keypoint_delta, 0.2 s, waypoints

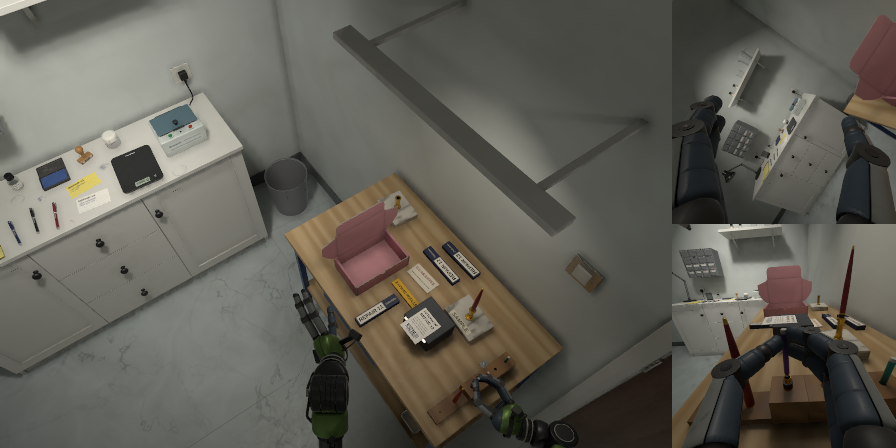R 332 1348 354, -55 -2 84, 84 -3 54, 1, tips 0 -8 145, 12 10 146, -12 9 147. L -99 1056 467, -29 -2 96, 40 90 14, 126, tips 0 75 145, 12 -74 147, -12 -74 147. Base. Camera 1467, -4 83 55, 100 5 0

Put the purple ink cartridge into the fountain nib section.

R500505500504502502496502498t500520490i500484492m500482491 L500500500 B500500500
